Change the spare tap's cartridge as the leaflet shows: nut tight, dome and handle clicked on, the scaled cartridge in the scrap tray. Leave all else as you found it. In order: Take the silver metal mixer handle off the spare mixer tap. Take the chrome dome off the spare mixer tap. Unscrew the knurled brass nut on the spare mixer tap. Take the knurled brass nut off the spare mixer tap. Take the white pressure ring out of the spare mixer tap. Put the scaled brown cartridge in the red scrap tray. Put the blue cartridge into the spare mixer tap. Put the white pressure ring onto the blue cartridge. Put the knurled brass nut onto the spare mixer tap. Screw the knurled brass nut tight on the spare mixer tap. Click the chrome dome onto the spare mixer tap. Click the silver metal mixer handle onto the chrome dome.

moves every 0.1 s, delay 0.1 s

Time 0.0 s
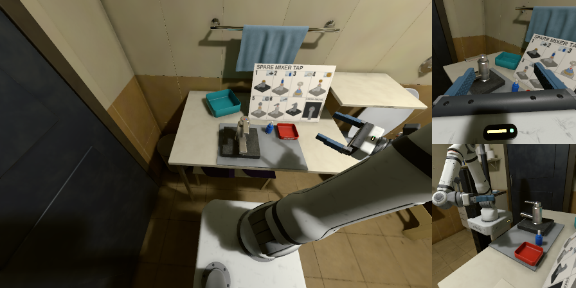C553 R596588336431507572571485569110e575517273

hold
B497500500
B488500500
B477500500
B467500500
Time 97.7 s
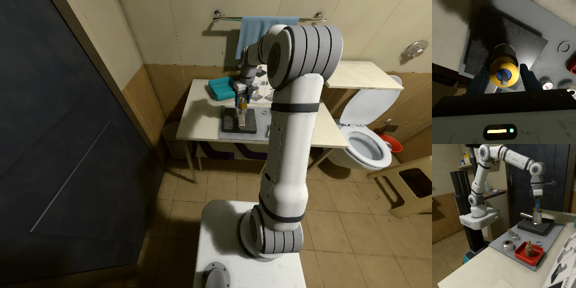C553 R538622405500600500585500552058e541528319

R500500500500444500500
R500499500500444500500
R500499500500444500500
R500499500500444500500
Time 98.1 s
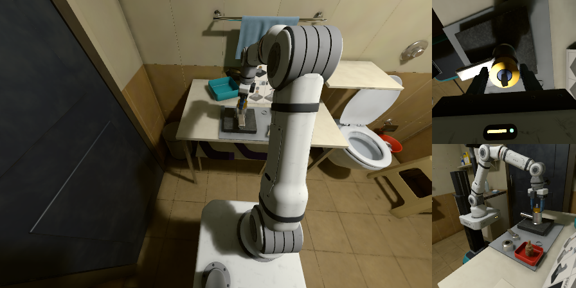C553 R538622405500600500519500598058e541528319

R500500500500444500500
R500500500500444500500
R500500499500444500500
R500500500501444500500
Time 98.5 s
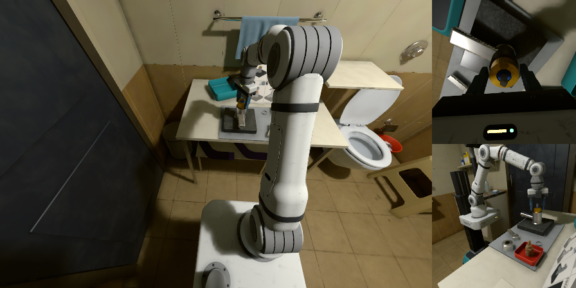C553 R538622405500600500440500580058e541528319

R500499500501444500500
R500499500500444500500
R500499500500444499500
R501500500500444499500
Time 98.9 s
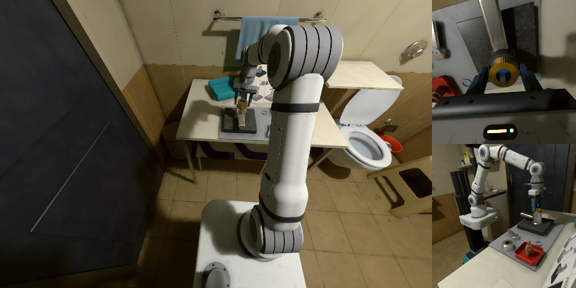C553 R538622405500600500400500510058e541528319

R500500499500444500500
R500500500500444500500
R500499500501443500500
R500499500501443500500
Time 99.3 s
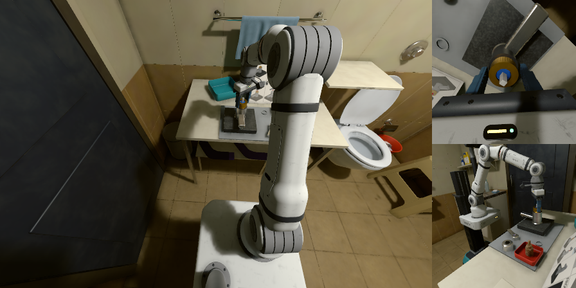C553 R538622405500600500426500433058e541528319

R500499499500444500500
R500500500500444500500
R500500500500444500500
R500500500501444499500
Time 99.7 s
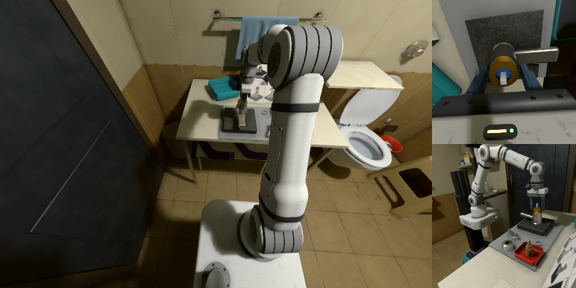C553 R538621405499600500501500400058e541528319

R500499500501444500500
R500499500500444500500
R501500500500444500500
R500500500501444500500
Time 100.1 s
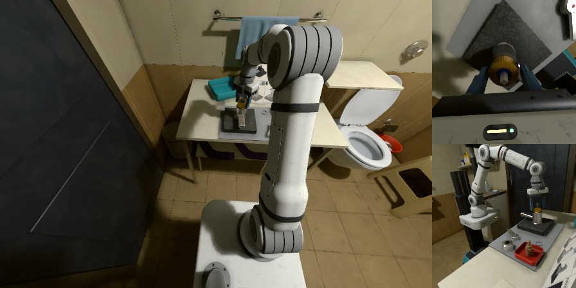C553 R538621405500600500575500434058e541528319

R500499499501453500500
R500499499500474500500
R500500500500492500500
hold
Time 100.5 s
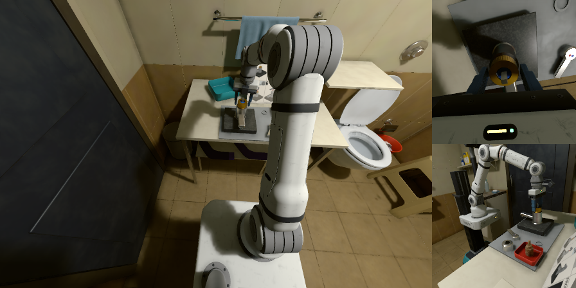C553 R538621405500600500598500482058e541528319

R500500500500500500460
R500500500500500500460
R500500500500500500460
R500499499500501500460
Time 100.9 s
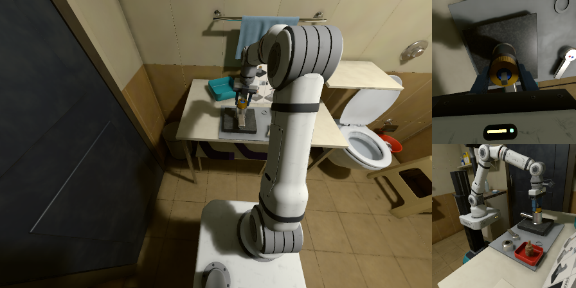C553 R538621405500600500598500482050e541528319

R500499499500501500490
R500499499500500500490
R500499499500508500490
R500499500500530500500
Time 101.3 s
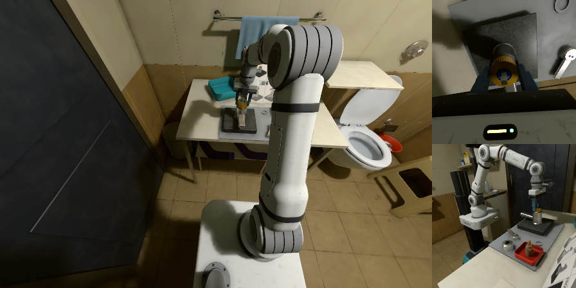C553 R538621405500600500598500481049e541528318

R500499499500548500500
R500499499500555500500
R500499499499556500500
R500499499499557500500
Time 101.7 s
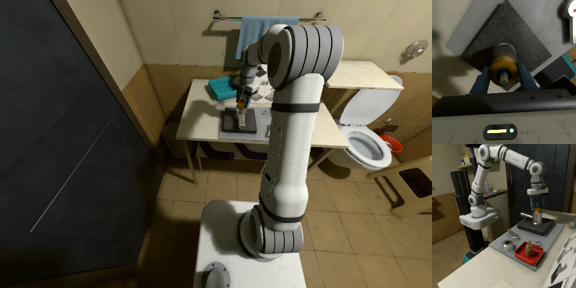C553 R538621405500600500563500422049e541528318

R500499499500557501500
R500499499500556501500
R500499499499556500500
R500499499499556500500
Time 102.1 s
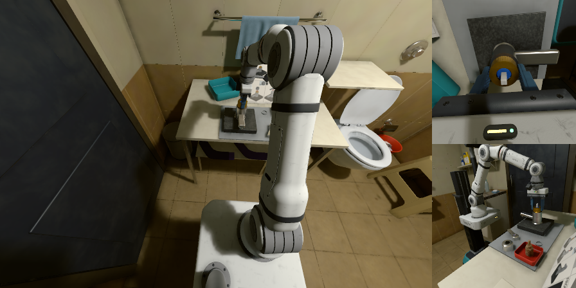C553 R538621405500600500484500401049e541528318

R500499499499556501500
R500499499499556501500
R500499499499557501500
R500499499499557501500
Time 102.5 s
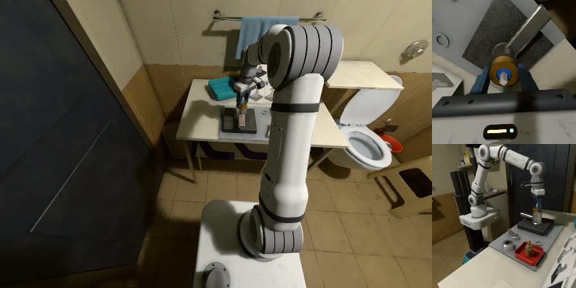C553 R538621405500600501416501445049e541528318

R500499498499556501500
R500499498499556501500
R499499498499556501500
R499499498500556501500
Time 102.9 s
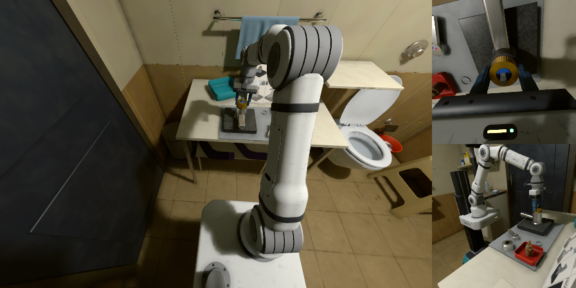C553 R538622405501600500403501526049e541528318

R499499499500556501500
R499499499500557502500
R499499499500557502500
R499499499500556501500
